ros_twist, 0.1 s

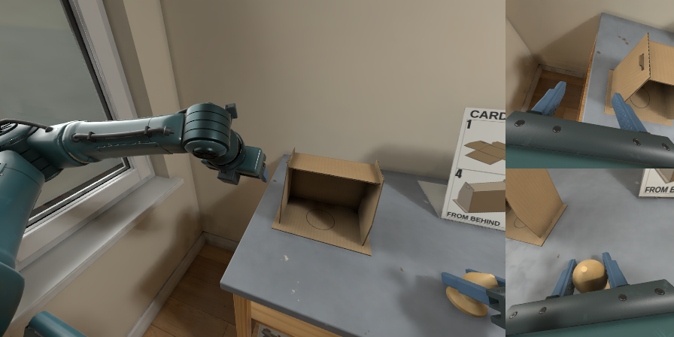R 443 -262 35, 71 37 -60, 46 -89 -1, 42. L 479 180 146, 68 0 -74, 0 -100 0, 78. Base. Camera 114 31 398, 80 30 -52, 35 -94 0

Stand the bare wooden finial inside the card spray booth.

right_twist: {linear: {x: 0.000, y: 0.000, z: 0.000}, angular: {x: 0.00, y: 0.00, z: 0.00}}
right_gripper: {position: 0.004}
left_twist: {linear: {x: 0.000, y: 0.000, z: 0.000}, angular: {x: 0.00, y: 0.00, z: 0.00}}
left_gripper: {position: 0.078}
cmd_vel: {linear: {x: 0.000, y: 0.000}, angular: {z: 0.00}}
